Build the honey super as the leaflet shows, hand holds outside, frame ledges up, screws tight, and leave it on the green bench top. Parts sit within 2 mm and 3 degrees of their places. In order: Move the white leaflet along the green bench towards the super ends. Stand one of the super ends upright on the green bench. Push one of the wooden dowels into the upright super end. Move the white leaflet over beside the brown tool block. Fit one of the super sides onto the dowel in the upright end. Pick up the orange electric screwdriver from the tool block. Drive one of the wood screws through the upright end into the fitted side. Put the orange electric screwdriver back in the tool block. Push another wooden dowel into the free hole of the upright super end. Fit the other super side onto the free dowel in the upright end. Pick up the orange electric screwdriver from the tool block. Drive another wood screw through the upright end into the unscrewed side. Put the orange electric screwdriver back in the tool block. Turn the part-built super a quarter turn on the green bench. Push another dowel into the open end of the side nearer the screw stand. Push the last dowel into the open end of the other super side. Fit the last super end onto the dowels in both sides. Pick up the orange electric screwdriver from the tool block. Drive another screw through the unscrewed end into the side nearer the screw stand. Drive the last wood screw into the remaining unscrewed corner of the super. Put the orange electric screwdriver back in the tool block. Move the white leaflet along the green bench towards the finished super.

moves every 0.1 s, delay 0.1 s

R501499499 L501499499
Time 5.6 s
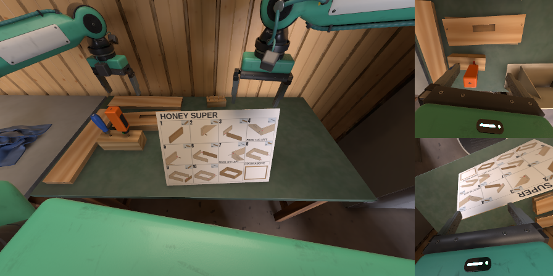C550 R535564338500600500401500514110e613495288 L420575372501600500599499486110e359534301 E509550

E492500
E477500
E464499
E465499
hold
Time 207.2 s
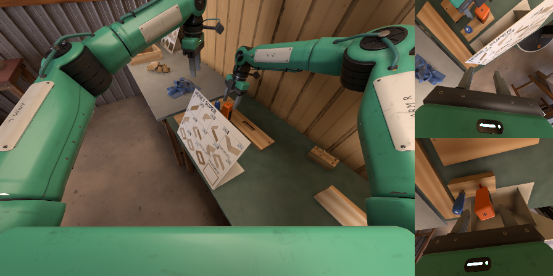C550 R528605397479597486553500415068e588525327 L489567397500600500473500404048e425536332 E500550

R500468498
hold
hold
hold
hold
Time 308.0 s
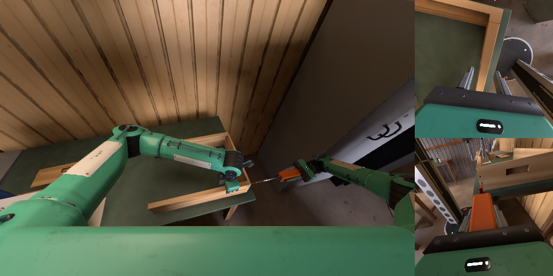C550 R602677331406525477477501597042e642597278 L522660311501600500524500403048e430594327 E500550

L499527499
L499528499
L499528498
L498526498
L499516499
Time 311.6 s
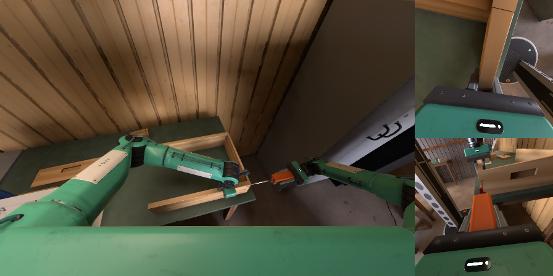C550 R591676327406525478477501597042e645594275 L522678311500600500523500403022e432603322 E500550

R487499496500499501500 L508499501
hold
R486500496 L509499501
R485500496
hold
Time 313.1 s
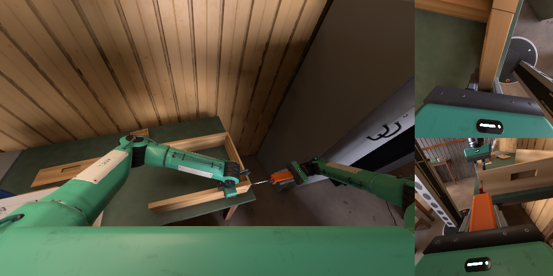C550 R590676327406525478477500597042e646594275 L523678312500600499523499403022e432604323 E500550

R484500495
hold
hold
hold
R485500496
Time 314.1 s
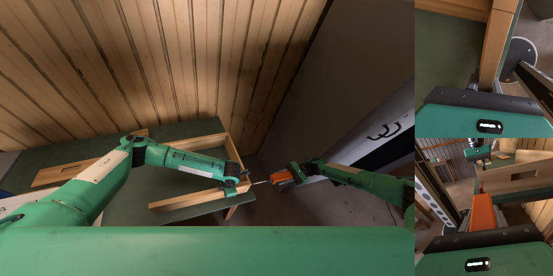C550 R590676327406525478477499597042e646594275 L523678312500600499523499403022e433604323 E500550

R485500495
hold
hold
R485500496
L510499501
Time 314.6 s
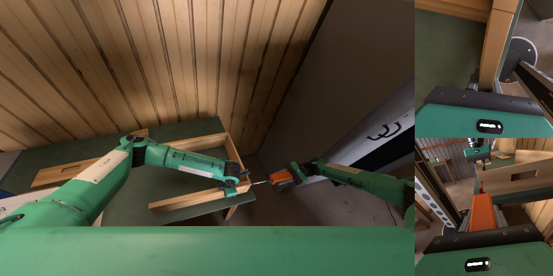C550 R589676326406525478478499597042e646594274 L523678312500600499523499403022e433604323 E500550

hold
hold
R485500495
hold
hold
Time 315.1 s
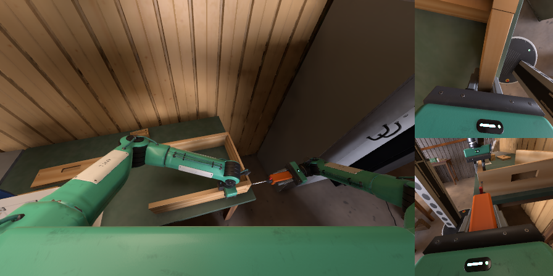C550 R589676326406525478478499597042e646594274 L523678312500600499523499403022e433604323 E500550

hold
hold
R485500496
hold
hold
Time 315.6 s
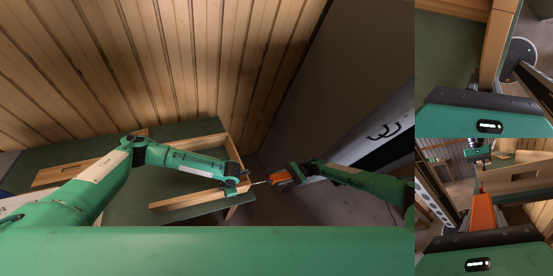C550 R588676326406525478477499597042e646594274 L523678312500600499523499403022e433604323 E500550

hold
hold
R486500495
hold
R486500495
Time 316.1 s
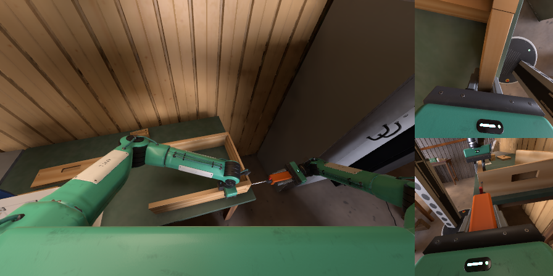C550 R588676326406525478477499597042e646594274 L523678312500600499523499403022e433604323 E500550

hold
R486500496
hold
R486499496
hold
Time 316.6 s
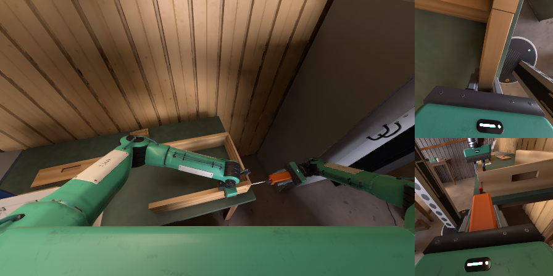C550 R588676326406525478477499597042e646594274 L523678312500600499523499403022e433604323 E500550

R486500495
R486500495
hold
L510499501
R485500496
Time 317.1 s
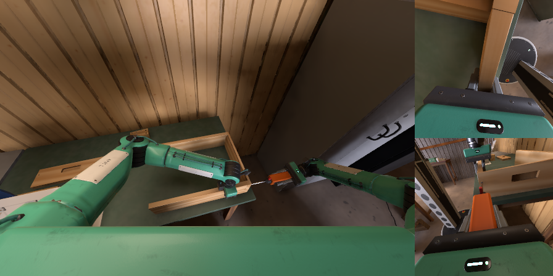C550 R588676326406525479478499597042e646594274 L523678312500600499523499403022e433604323 E500550

hold
hold
hold
hold
hold
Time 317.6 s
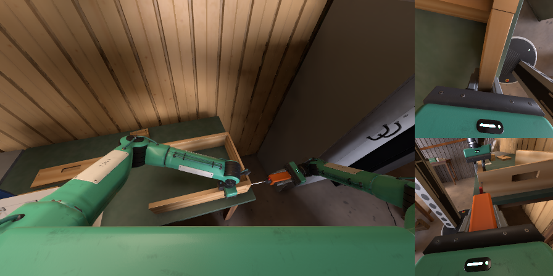C550 R587676326406525478477499597042e646594274 L523678312500600499523499403022e433604323 E500550

hold
hold
hold
hold
hold
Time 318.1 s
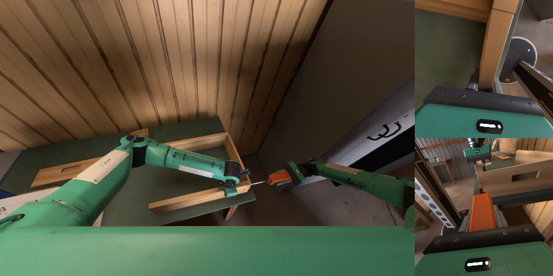C550 R587676326406525478477499597042e646594274 L523678312500600499523499403022e433604323 E500550

hold
hold
hold
R486500495
hold
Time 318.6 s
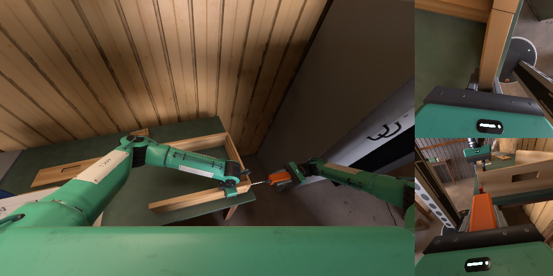C550 R587676326406525478477499597042e646594274 L523678312500600499524499403022e433604323 E500550

hold
R485499495
L510499501
R484500495
hold
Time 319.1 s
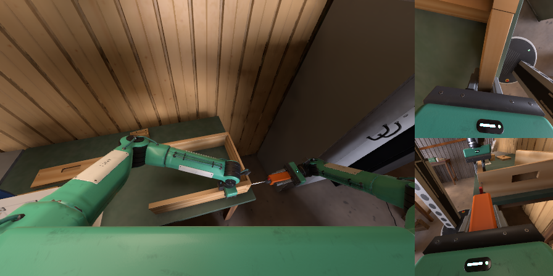C550 R587676326406525479478499597042e646594274 L523678312500600499524499403022e433604323 E500550

R484500495
hold
R483500495
hold
R483500495 L511499501
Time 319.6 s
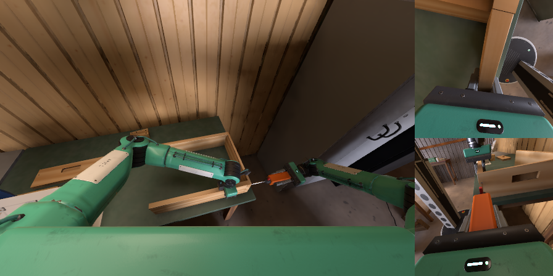C550 R587676326406525479478498597042e646594274 L523678312500600499524499403022e433604323 E500550

hold
R482500494
R482500494
L511499502
R481500494
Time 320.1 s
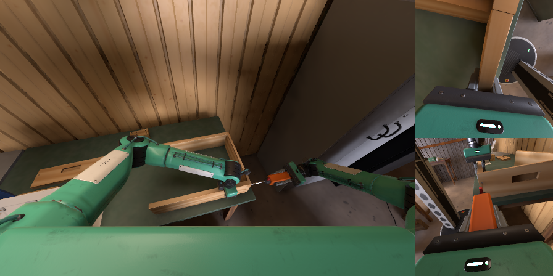C550 R586676326406525479478498597042e646594274 L523678312500600499524499403021e433604323 E500550

hold
R480500494
hold
R479500494
hold
R478500494
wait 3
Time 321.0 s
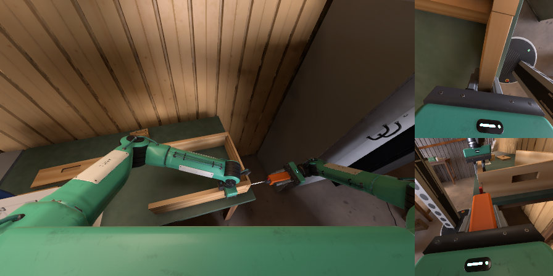C550 R586676326406525479478498597042e646593274 L523678312499600499524499403022e432604323 E500550

hold
hold
L511499502
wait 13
R481500494 L507498501
R485500495 L505498500
R489500496 L502498500
R493500497 L500498499
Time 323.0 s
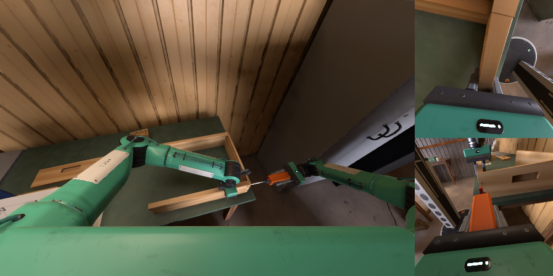C550 R586676326406525478477498597042e645594273 L523678311500600499523499403022e432604322 E500550

R497499498 L498498498
R502499499 L496498498
R514499502
R524498505e496501507 L497498499
R519498504e496500507
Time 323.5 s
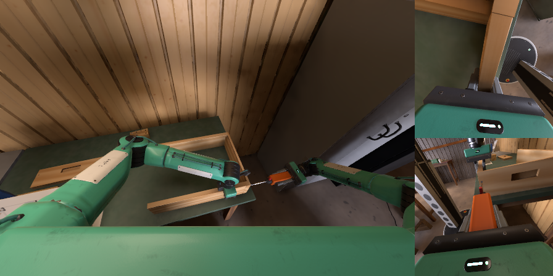C550 R590676326406524477476501597042e645594274 L522678311500600499523499403022e432604322 E500550

hold
hold
hold
hold
R506485501 L498498499501500500526
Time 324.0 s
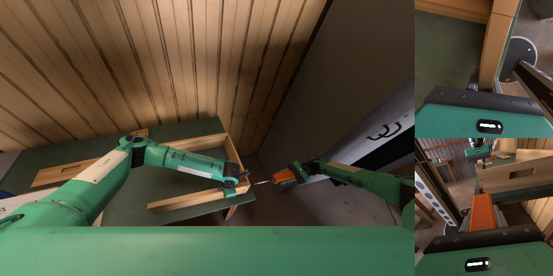C550 R593676327406525477476500597042e644594275 L522679311500600499523499403022e431604322 E500550

R512472502
R511460501
R506455499 L499497499
R501451499 L499485499
R497454499 L499471500
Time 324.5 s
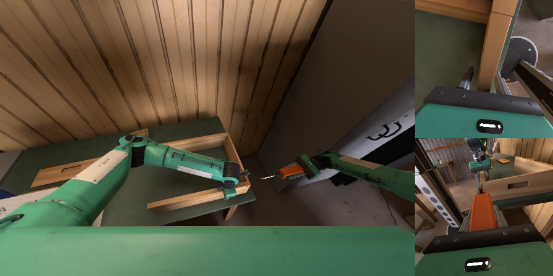C550 R597660328406525477477500597042e650585271 L522677311500600500523500403048e431603322 E500550

R497471499 L499464500e499482510
R498488499e501495501 L500463500e500481510
L504463499e504482509
L510462500e510483508
L524469499e524487506
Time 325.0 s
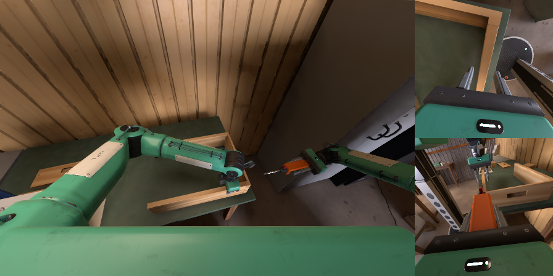C550 R597649328406524477476501597042e654578267 L523658311500600500523500403048e431595327 E500550

L538476499e538491503
L546485499e545494500
L548490499
L548490499
L542490499
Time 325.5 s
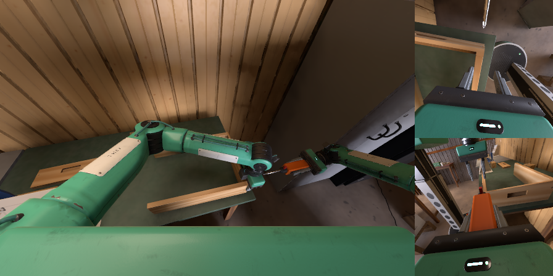C550 R596650328406524477476501597042e654578267 L545649311499600499523500403048e451590328 E500550

L526494499501500499500
hold
L499499500
hold
hold
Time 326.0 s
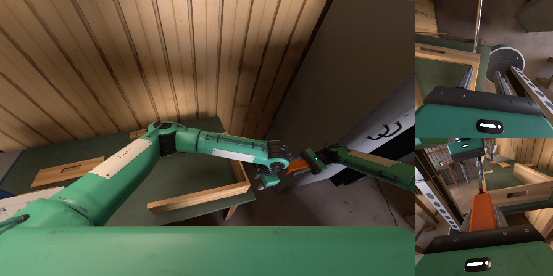C550 R596650328406525477476501597042e654578267 L554647311500600500523500403048e462589326 E500550

hold
R500499499
hold
hold
hold
B501502502
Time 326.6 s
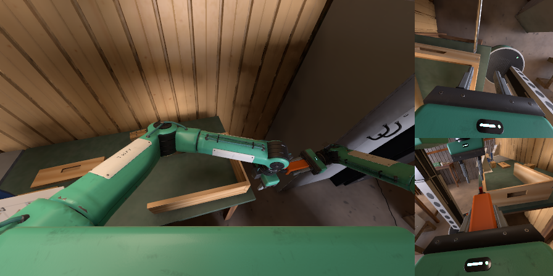C550 R597650328406525477476500597042e654578267 L554647311500600500523500403048e462589326 E500550

B503506510
L498499499 B505513521
B508521533
B511529544
B513535553
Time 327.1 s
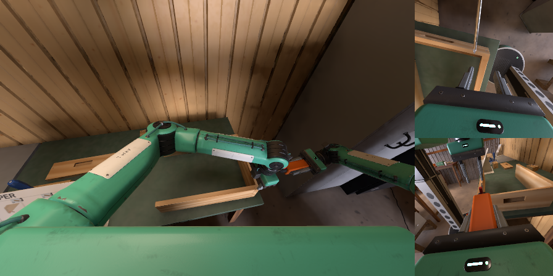C550 R596650329406524477476500597042e652578268 L553647312500600500523500403048e460589326 E500550

R498498499 B515541562
B516545569
B517548574
B517551579
B518552580
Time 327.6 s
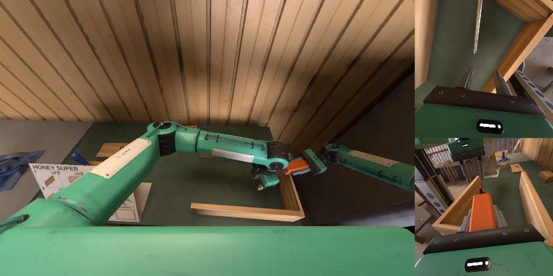C550 R596650328406524477476501597042e657578261 L554647311500600500523500403048e466589325 E500550

B518553582
B518551579
B517549575
B516546571
B514541564
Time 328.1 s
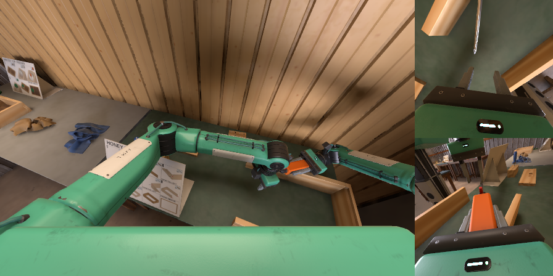C550 R597650328406525477476501597042e657578261 L555647311500600500523500403048e467589325 E500550

B513536556
B511529545
B509523536
B506515525
B503508513
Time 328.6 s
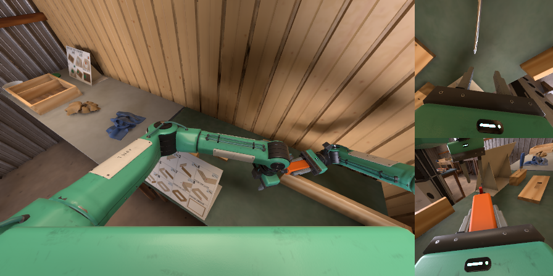C550 R597650328406525477476501597042e655578266 L555647311500600500523500403048e464589325 E500550

hold
hold
hold
hold
hold
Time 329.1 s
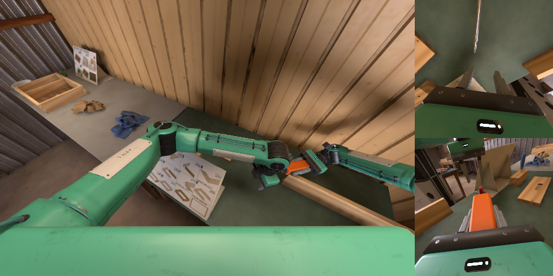C550 R597650328406524477476500597042e653578267 L554647311500600500522500403048e462589326 E500550

hold
hold
hold
hold
hold
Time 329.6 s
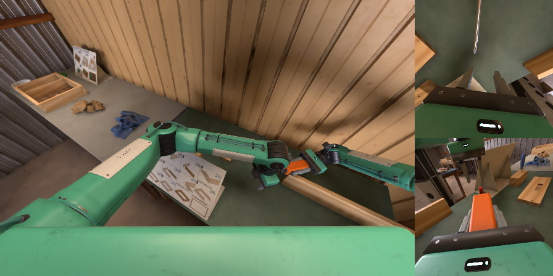C550 R597650328406525477476500597042e653578267 L554647311500600500523500403048e462589326 E500550

R487495502494501495500 L504478499
R476492506488503490500 L506457499
R471490507486504488500 L495449499
R472491507486504489500 L478454499
R472490507486505489500 L464460499
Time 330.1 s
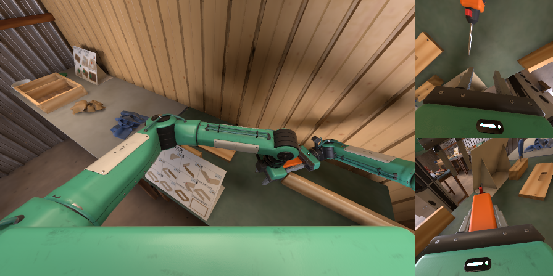C550 R586647331409535476483522596042e653576269 L552629311500600500522500403048e460581329 E500550

R471489507486505488500 L457465499
R471488507486506488500 L453470499e459482511
R472489507486506488500 L452474498e457470511
R473489507487506488500 L451476498e456471508
R472489507487507488500 L449477499e452481504
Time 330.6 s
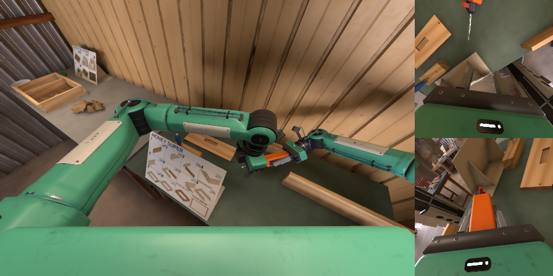C550 R572642336416548474501548588042e652572274 L529613311500600501522501403048e439569334 E500550

R471488507487508488500e493491519 L448479499
R471488507488508488500 L447481499
R470487508488508488500 L446482498e447475494
R471489507488508488500 L447483498e445473491
R470488507489509488500 L448483498e445482487
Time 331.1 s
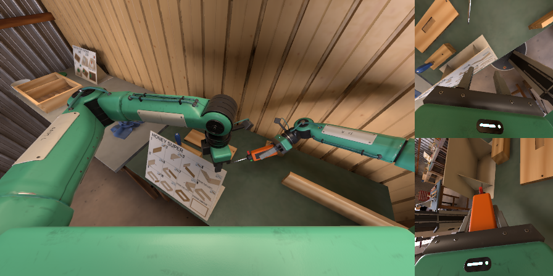C550 R557637340425560474525563573042e648567284 L502603311500600501522501403048e412559332 E500550

R470488507489510488500 L450485498e450491483
R470487508489510488500 L451485498
R469488507489510488500 L456488498
R469490507490511488500 L472494498
R469487508491511488500
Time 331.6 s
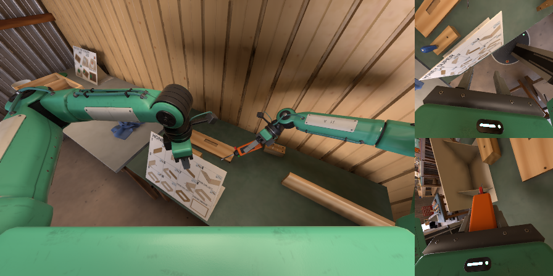C550 R543634344434570474549568555042e642563295 L481598311500600500523500403048e391558324 E500550

R471489508491511488500
R470489508491512488500
R469489508491512488500 L499499499
R467489508492512488500
R467489508493512488500
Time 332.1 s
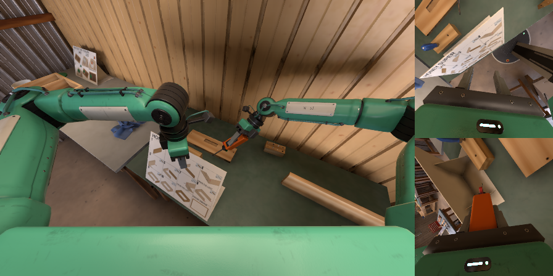C550 R527629349445579474573561531042e629554309 L480598311500600500522500403048e389557322 E500550

R468489508493513488500e462478526
R468490508493514488500e460477524
R468491508494514488500e458478522
R468491509494513488500
R467492509494514488500 L500500498
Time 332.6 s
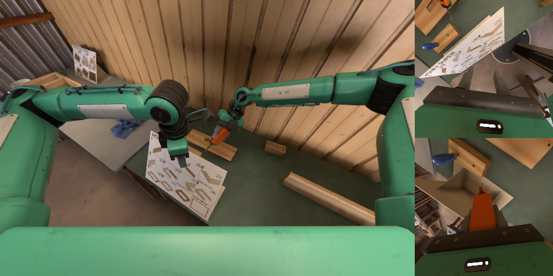C550 R510624354458587475589545505042e610541322 L480597311500600500522500403048e389556322 E500550

R468493508495514488500
R468493508496514488500
R468495509497514489500
R467496509497515489500
R467497509497515488500
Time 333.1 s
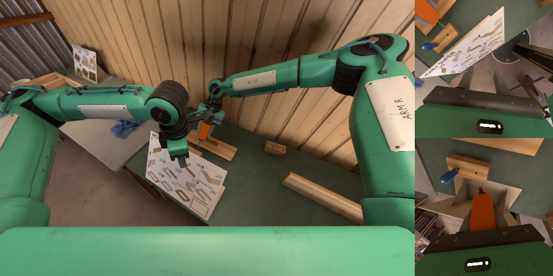C550 R493621359471593477594524477042e586532330 L480597311500600500522500403048e390556322 E500550

R468499509498515488500
R468502509498515489500
R470506508499514490500
R479516506499511492500
R488524504500507495500
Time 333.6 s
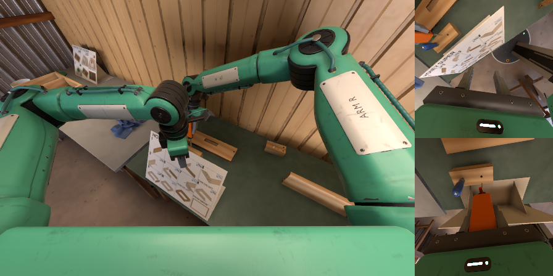C550 R477624364485596478588503452042e560530332 L480597311500600500522500403048e390556322 E500550

R496521501
R500512499
R502504499
R501501498500500500500
hold
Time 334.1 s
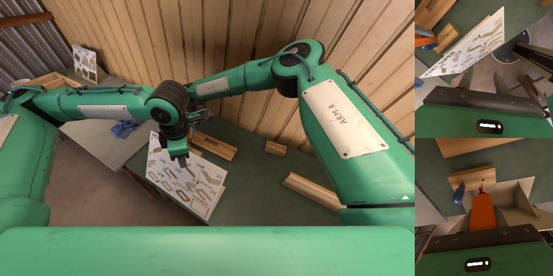C550 R474632365487597479586501449042e553536333 L480597311500600500522500403048e390556322 E500550

R500499499
hold
hold
hold
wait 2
R502497499
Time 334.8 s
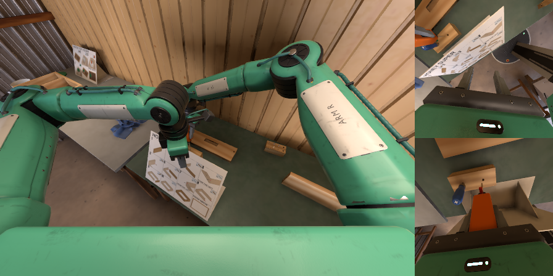C550 R474633365487597479586500449042e553536333 L480597311500600500522500403048e390556322 E500550

L502499499
hold
hold
L502499498
hold
R503503498
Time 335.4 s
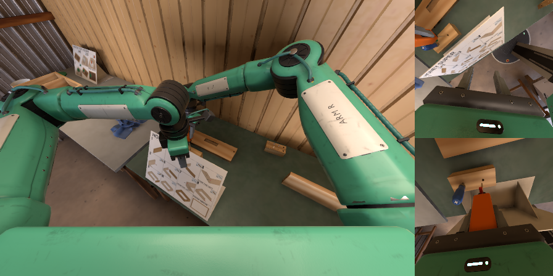C550 R474632365487597479586500449042e553536333 L481597311500600500522500403048e390556323 E500550

R506512498e498509502
R506517498499499500500e497513502
R504515498
R502512498
R501512498501500500500
